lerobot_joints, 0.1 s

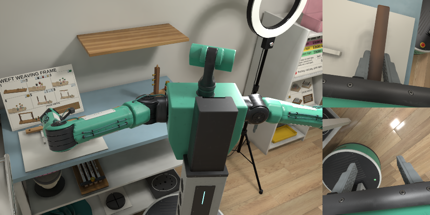R joints 1 80 -24 137 -114 82 -120, 336 -371 7, 0 0 -100, -16 -99 0, 76. L joints 79 128 -104 109 127 -66 -99, 209 608 70, 26 -50 -83, -89 -45 -1, 23. Torso joints 571. Base. Camera -1032 308 1151, 81 -9 -58, -7 -100 5
{"right_j1.pos": 0.6, "right_j2.pos": 80.3, "right_j3.pos": -23.8, "right_j4.pos": 136.9, "right_j5.pos": -114.0, "right_j6.pos": 81.7, "right_j7.pos": -119.8, "right_grip.pos": 69, "left_j1.pos": 78.6, "left_j2.pos": 128.1, "left_j3.pos": -103.7, "left_j4.pos": 108.9, "left_j5.pos": 126.9, "left_j6.pos": -66.2, "left_j7.pos": -99.1, "left_grip.pos": 21, "t1.pos": 571.0, "forward.pos": 0.0, "left.pos": 0.0, "turn_left.pos": 0.0}

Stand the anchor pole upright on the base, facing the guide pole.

{"right_j1.pos": 0.6, "right_j2.pos": 80.5, "right_j3.pos": -23.8, "right_j4.pos": 137.0, "right_j5.pos": -113.8, "right_j6.pos": 81.6, "right_j7.pos": -119.8, "right_grip.pos": 69, "left_j1.pos": 73.7, "left_j2.pos": 130.5, "left_j3.pos": -92.0, "left_j4.pos": 118.0, "left_j5.pos": 120.4, "left_j6.pos": -66.6, "left_j7.pos": -86.4, "left_grip.pos": 0, "t1.pos": 570.1, "forward.pos": 0.0, "left.pos": 0.0, "turn_left.pos": 0.0}
